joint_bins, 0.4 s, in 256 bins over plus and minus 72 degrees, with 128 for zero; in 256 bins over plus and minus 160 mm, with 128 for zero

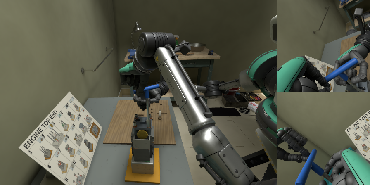R joints 51 32 -44 98 113 -35 37, 504 65 354, -36 93 1, 93 36 0, 4, tips 17 33 106, 18 61 108, 6 44 74, -10 40 66, -21 39 59. L joints 95 45 -59 97 88 -75 7, 533 92 408, 11 -11 -99, -69 71 -16, 0, tips 14 -40 123, 17 -51 126, 6 -44 68, -10 -41 60, -21 -40 54. Torso joints 280. Base. Camera 381 549 646, 28 -85 -44, -96 -29 -4

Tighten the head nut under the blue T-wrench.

128 128 128 128 128 128 128 10 128 128 128 128 128 128 128 128 128 128 128 128 128 128 128 128 128 128 128 128 128 128 0 128 128 128 128 128 128 128 128 128 128 128 128 128 128 128 128 128 128 128
